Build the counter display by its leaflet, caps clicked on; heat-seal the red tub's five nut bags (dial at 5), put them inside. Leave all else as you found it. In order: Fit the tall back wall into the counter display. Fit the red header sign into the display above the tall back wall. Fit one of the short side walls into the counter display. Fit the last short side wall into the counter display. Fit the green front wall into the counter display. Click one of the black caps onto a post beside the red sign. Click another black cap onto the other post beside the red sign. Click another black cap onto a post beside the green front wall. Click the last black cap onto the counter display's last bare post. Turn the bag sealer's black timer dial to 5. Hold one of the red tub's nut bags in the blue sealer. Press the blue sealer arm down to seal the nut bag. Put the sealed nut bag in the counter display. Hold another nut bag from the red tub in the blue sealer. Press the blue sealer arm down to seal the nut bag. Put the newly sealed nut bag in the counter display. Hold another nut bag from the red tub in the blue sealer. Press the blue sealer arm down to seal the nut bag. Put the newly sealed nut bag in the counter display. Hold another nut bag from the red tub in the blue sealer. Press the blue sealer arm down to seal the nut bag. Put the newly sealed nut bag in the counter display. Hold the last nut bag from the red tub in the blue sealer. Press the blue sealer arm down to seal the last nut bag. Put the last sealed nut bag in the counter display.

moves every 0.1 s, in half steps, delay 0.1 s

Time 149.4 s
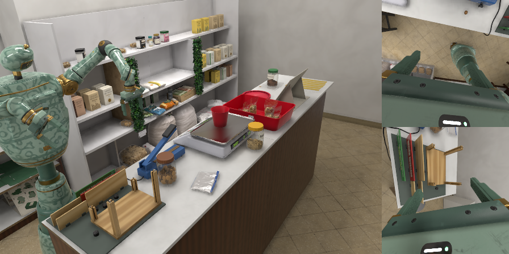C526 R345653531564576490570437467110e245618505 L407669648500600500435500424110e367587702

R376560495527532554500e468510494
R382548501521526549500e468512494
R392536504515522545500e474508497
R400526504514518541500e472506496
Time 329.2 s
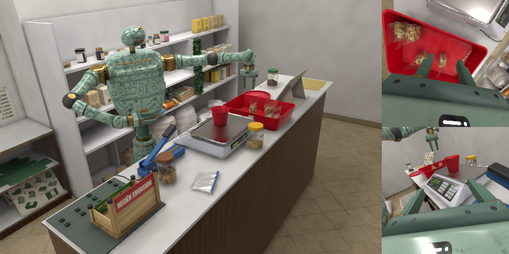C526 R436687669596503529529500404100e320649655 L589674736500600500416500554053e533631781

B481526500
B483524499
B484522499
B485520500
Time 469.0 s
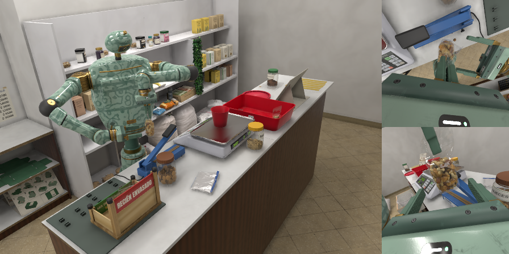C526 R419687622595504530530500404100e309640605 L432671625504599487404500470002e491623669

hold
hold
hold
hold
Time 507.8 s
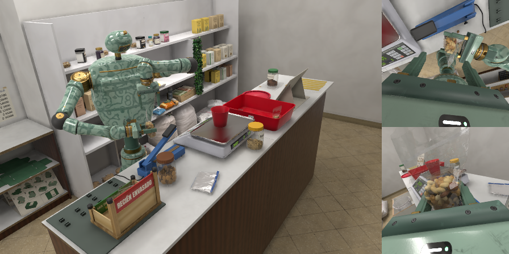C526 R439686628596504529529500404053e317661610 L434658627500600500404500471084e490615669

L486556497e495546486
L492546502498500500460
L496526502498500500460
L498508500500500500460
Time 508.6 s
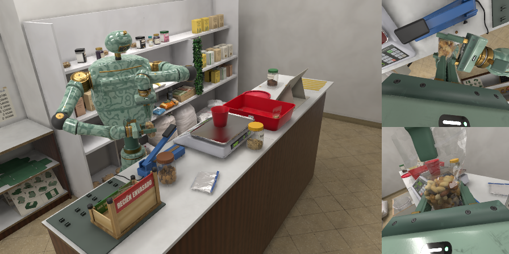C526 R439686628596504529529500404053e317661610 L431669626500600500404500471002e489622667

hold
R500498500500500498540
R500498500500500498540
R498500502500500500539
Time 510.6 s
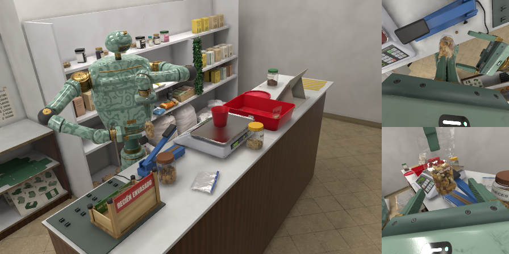C526 R419688622596504529529500404100e300654611 L431670626500600500404500470002e489622667

hold
hold
B500499500
B502496500
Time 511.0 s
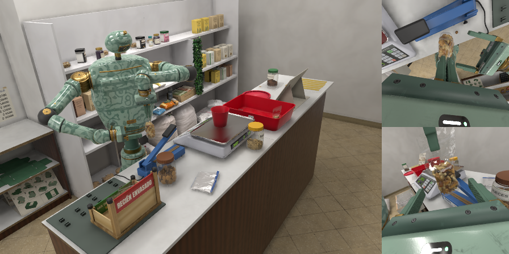C526 R419688622596504529529500404100e300654611 L431670626500600500404500470002e489622667

B506490500
B510483500
B514476500
B518470500
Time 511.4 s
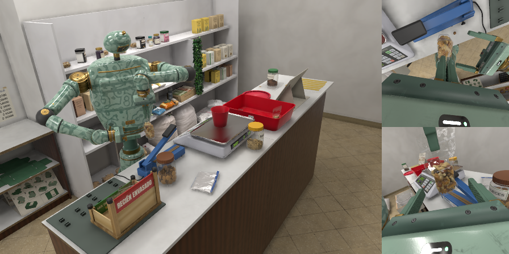C526 R415687617596504529529500404100e295655605 L428669621500600500404500470002e484622661

B521464500
B523459500
B525455500
B527453500
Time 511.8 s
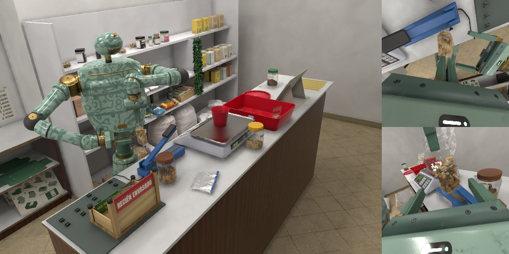C526 R404688603596504529529500404100e284655590 L416670607500600500404500470002e472622646

B528452499
B528451499
B527452500
L498498502 B526455500
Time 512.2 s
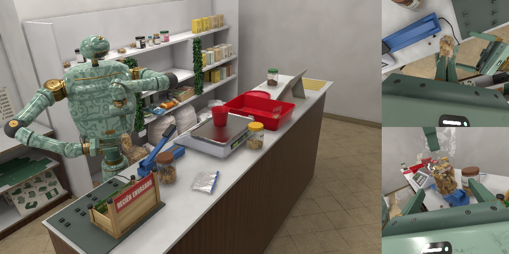C526 R388688581596504529529500404100e269654572 L400670585500600500404500471002e458622627

B524458500
B521462500
B518468500
B515474500
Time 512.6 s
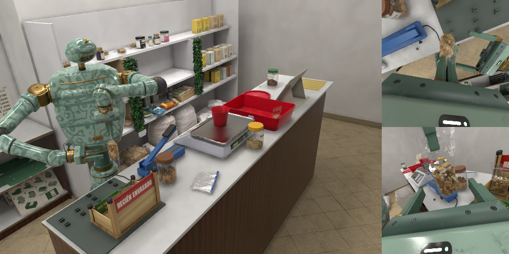C526 R377688568596504529529500404100e258654557 L389670572500600500404501471002e446622613

B511481500
B507488500
hold
hold
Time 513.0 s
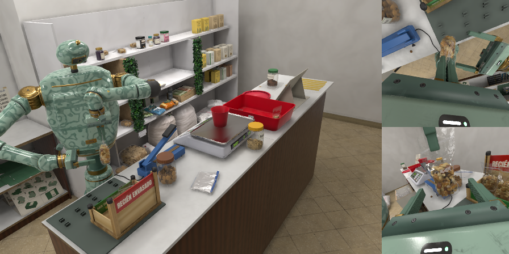C526 R372688562596504529529500404100e254654552 L384670566500600500404501471002e442622607

hold
hold
hold
hold
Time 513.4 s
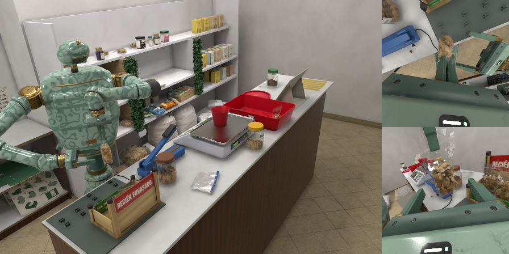C526 R372688562596504529529500404100e254654552 L384669566500600500404500471002e443622607

hold
hold
hold
hold
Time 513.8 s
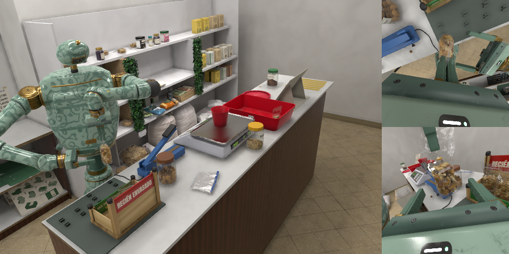C526 R372688562596504529529500404100e254654552 L384669566500600500404500471002e443622607

hold
hold
L513502491500510500500
L523504477500522500500
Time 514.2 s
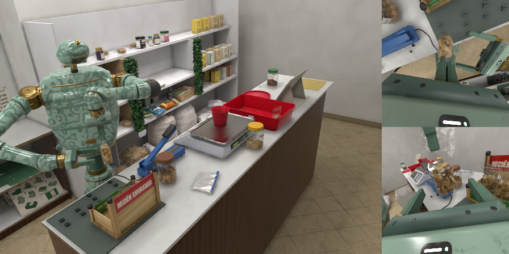C526 R372688562596504529529500404100e254654552 L384670566500600500404500471002e443623608

L534506466500530500500
L540508460498536500500
L542508460498538500500
L542508460498538500500
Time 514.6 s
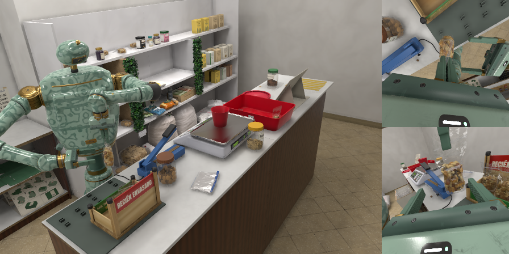C526 R372688562596504529529500404100e254655552 L392671558500600500400500494002e444628608

L542508460500538500500
L540508458498538498500e490534493
L538508460498540498500
L536508464498538500500
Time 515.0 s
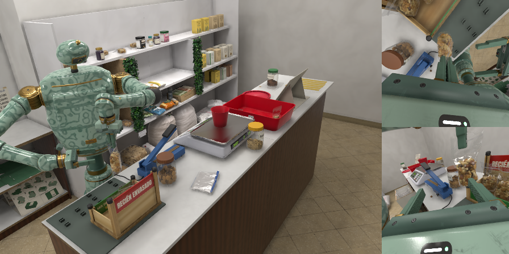C526 R372687562596504529529500404100e254654552 L401673550500600500402500522002e442635607

L534508466498536500500
L532508464498534500500
L537510454498532498500
L541512446498530498500
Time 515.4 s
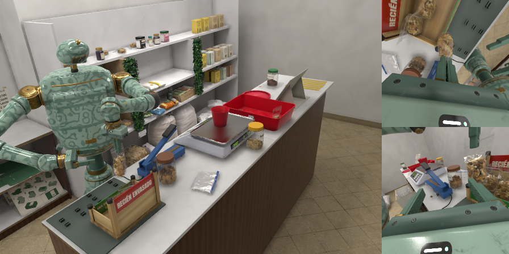C526 R372688562596504529529500404100e254654552 L409675542499600500412499547002e438639604

L537512450498524498500
L526508463498520500500
L513504481
hold
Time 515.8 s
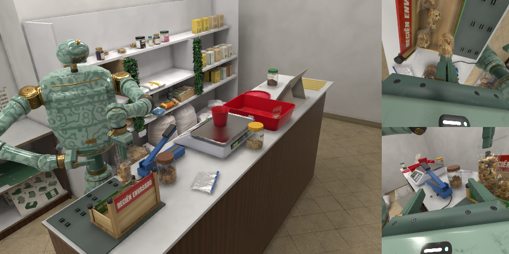C526 R372688562596504529529500404100e254654552 L416678533499600501421499561002e433640601

hold
hold
hold
hold
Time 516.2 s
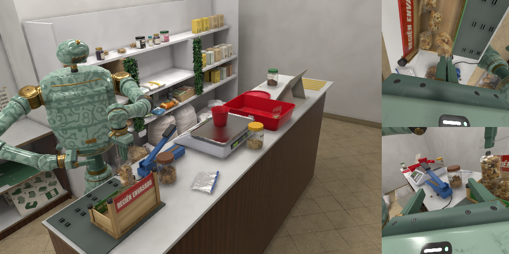C526 R372688562596504529529500404100e254654552 L416678533500600500421500561002e433640601

hold
hold
hold
hold
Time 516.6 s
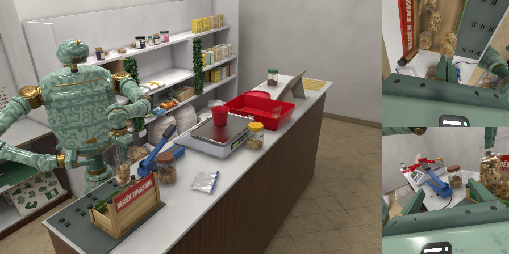C526 R372688562596504529529500404100e254654552 L416678533500600500421500561002e433640601

hold
hold
hold
hold
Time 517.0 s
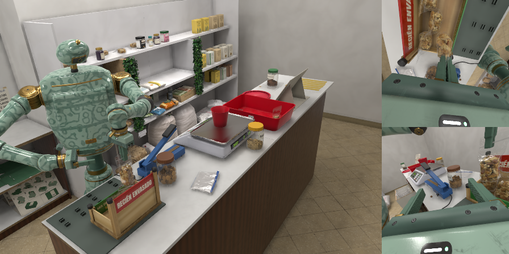C526 R372688562596504529529500404100e254654552 L416678533500600500421500561002e433640601

hold
hold
hold
hold
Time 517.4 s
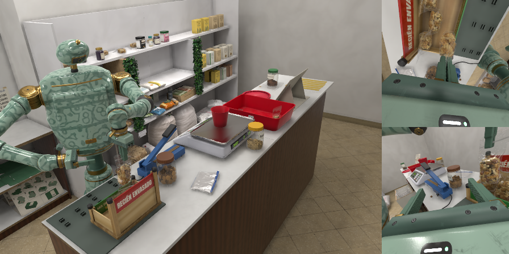C526 R372688562596504529529500404100e254654552 L416678533500600500421500561002e433640601

hold
hold
hold
hold
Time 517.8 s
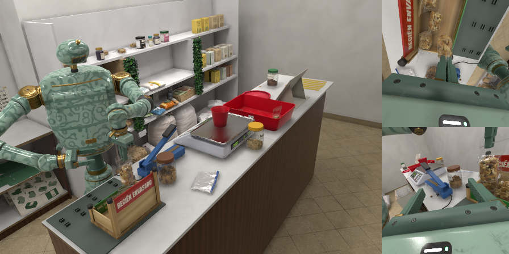C526 R372688562596504529529500404100e254654552 L416678533500600500421500561002e433640601

hold
hold
hold
hold
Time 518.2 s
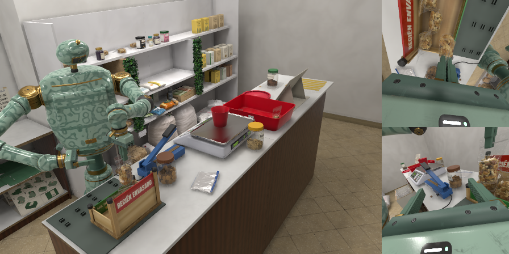C526 R372688562596504529529500404100e254654552 L416678533500600500421500561002e433640601

hold
hold
hold
hold
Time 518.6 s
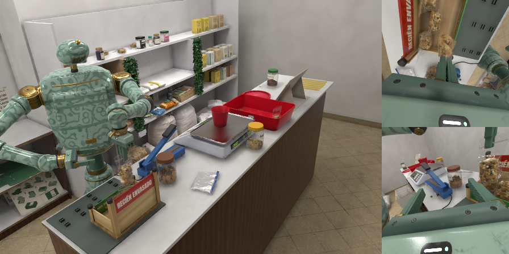C526 R372688562596504529529500404100e254654552 L416678533500600500421500561002e433640601

hold
hold
hold
hold
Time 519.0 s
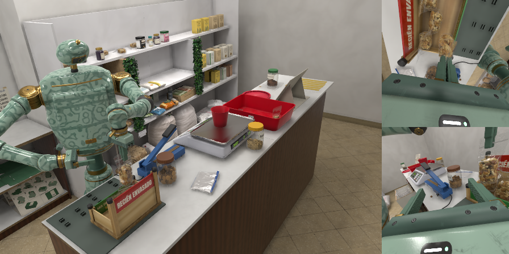C526 R372688562596504529529500404100e254654552 L416678533500600500421500561002e433640601

hold
hold
hold
hold
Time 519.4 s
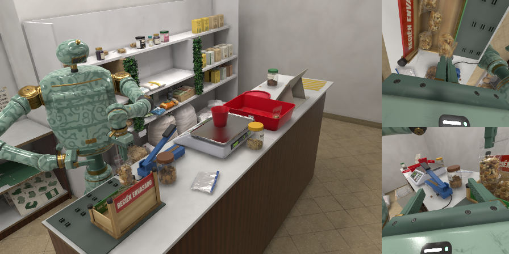C526 R372688562596504529529500404100e254654552 L416678533500600500421500561002e433640601

hold
hold
hold
hold
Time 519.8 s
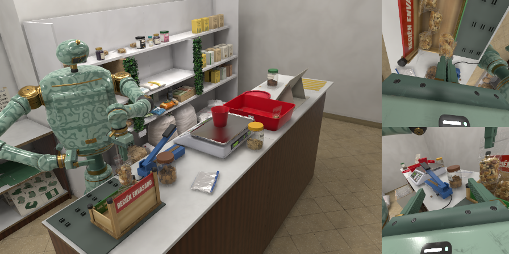C526 R372688562596504529529500404100e254654552 L416678533500600500421500561002e433640601

hold
hold
hold
hold
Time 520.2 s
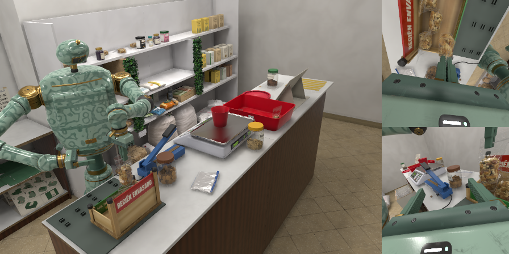C526 R372688562596504529529500404100e254654552 L416678533500600500421500561002e433640601

hold
hold
hold
hold
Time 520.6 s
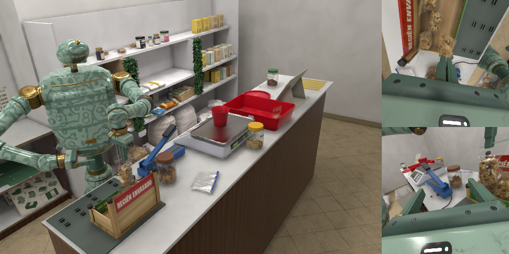C526 R372688562596504529529500404100e254654552 L416678533500600500421500561002e433640601

hold
hold
hold
hold
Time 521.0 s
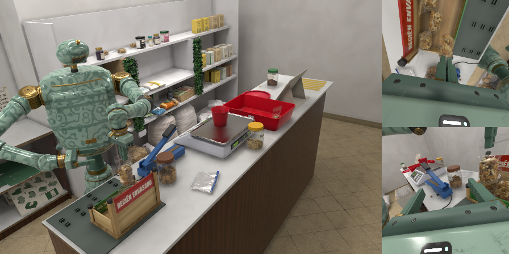C526 R372688562596504529529500404100e254654552 L416678533500600500421500561002e433640601

hold
hold
hold
hold
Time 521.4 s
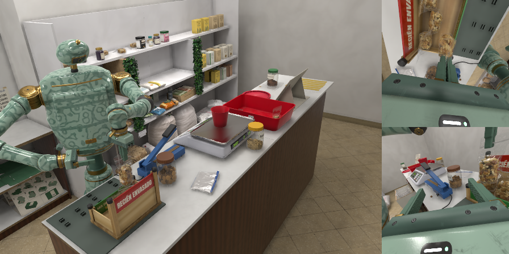C526 R372688562596504529529500404100e254654552 L416678533500600500421500561002e433640601

hold
hold
hold
hold
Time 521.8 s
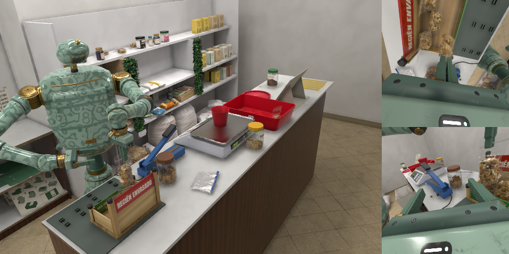C526 R372688562596504529529500404100e254654552 L416678533500600500421500561002e433640601

hold
hold
hold
hold
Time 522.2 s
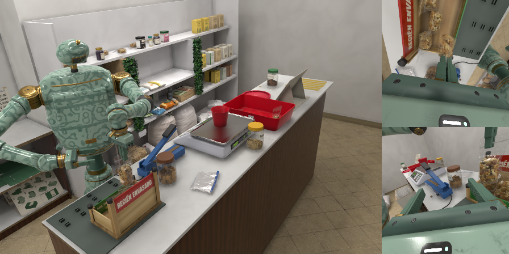C526 R372688562596504529529500404100e254654552 L416678533500600500421500561002e433640601

hold
hold
hold
hold
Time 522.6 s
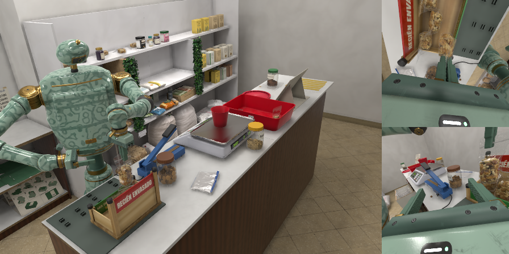C526 R372688562596504529529500404100e254654552 L416678533500600500421500561002e433640601

hold
hold
hold
hold
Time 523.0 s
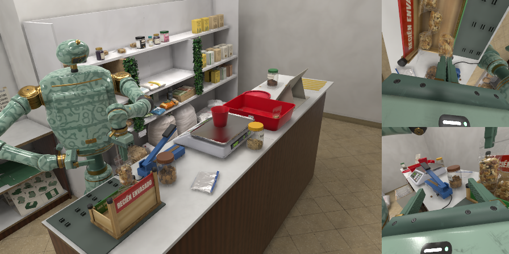C526 R372688562596504529529500404100e254654552 L416678533500600500421500561002e433640601

hold
hold
hold
hold
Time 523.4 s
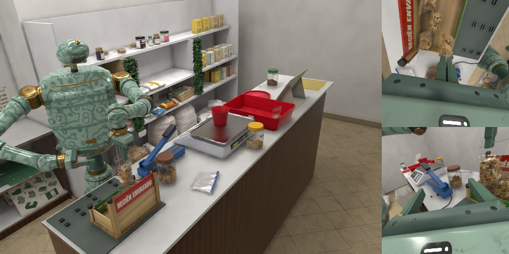C526 R372688562596504529529500404100e254654552 L416678533500600500421500561002e433640601

hold
hold
hold
hold
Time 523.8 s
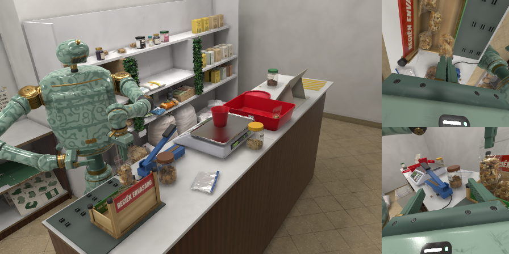C526 R372688562596504529529500404100e254654552 L416678533500600500421500561002e433640601

hold
hold
hold
hold
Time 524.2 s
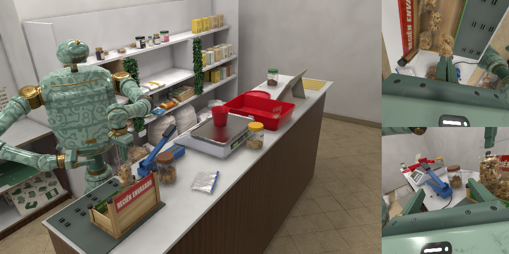C526 R372688562596504529529500404100e254654552 L416678533500600500421500561002e433640601

hold
hold
hold
hold
hold
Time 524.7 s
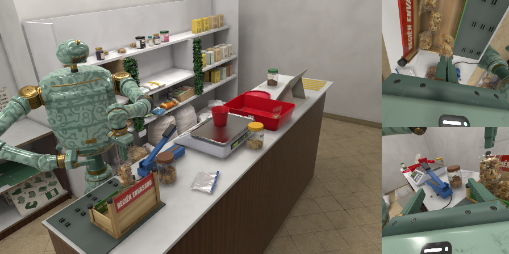C526 R372688562596504529529500404100e254654552 L416678533500600500421500561002e433640601

hold
hold
hold
hold
hold
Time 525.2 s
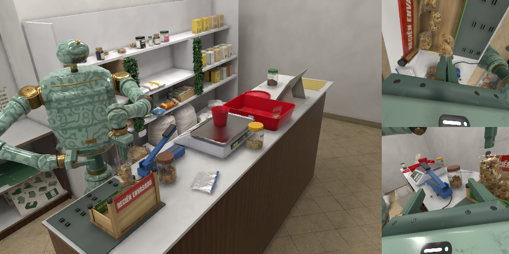C526 R372688562596504529529500404100e254654552 L416678533500600500421500561002e433640601

hold
hold
hold
hold
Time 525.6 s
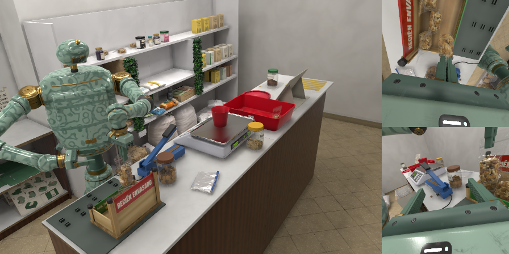C526 R372688562596504529529500404100e254654552 L416678533500600500421500561002e433640601

hold
hold
hold
hold
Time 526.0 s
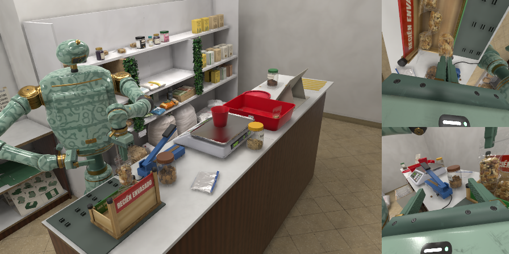C526 R372688562596504529529500404100e254654552 L416678533500600500421500561002e433640601

L506524506500502500500
L509552511
L511574513
L508578508e501558516
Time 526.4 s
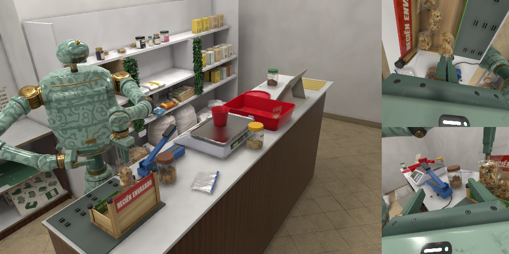C526 R372688562596504529529500404100e254654552 L417685534500600500421500562002e434647603

L504574506
L500562504
L498542502
L498528502
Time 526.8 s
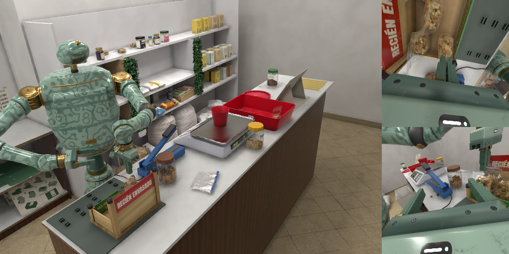C526 R372688562596504529529500404100e254654552 L418700535500600500421500562002e433655605

L500522502
L500520502
hold
L500502500
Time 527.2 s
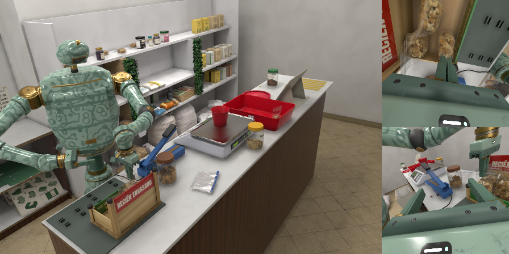C526 R372688562596504529529500404100e254654552 L418705535500600500421500562002e432657605

hold
hold
hold
hold
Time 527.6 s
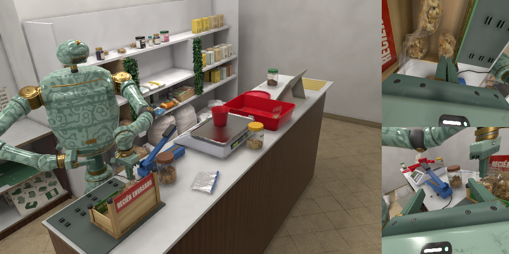C526 R372688562596504529529500404100e254655552 L418705535500600500421500562002e432657605

L500500502500500500518
hold
hold
hold
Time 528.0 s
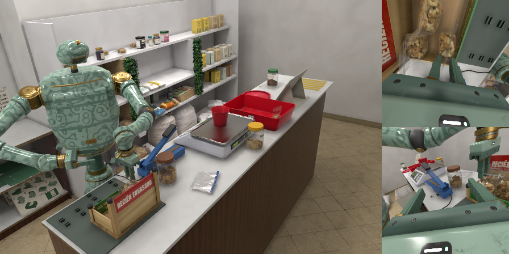C526 R372688562596504529529500404100e254655552 L418705535500600500421500562020e432657605

L500490500
L500466500
L500442502
L500424502
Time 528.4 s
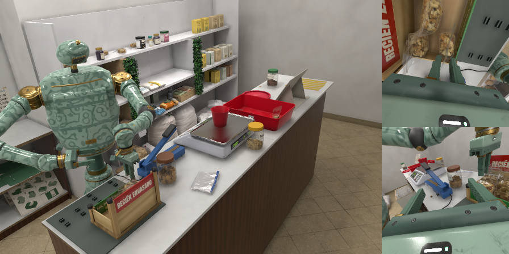C526 R372688562596504529529500404100e254655552 L418699535500600500421500562020e434654605

L498414502
L494404506
L499404512500500498503
L523414523498498496500
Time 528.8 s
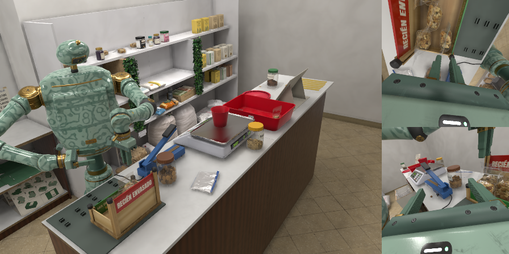C526 R372688562596504529529500404100e254654552 L417680536500600500421501562021e437643604

L550434535494496496505
L576466542490496493500
L591490547490496491503e563512560
L595502548490496491500e558522565
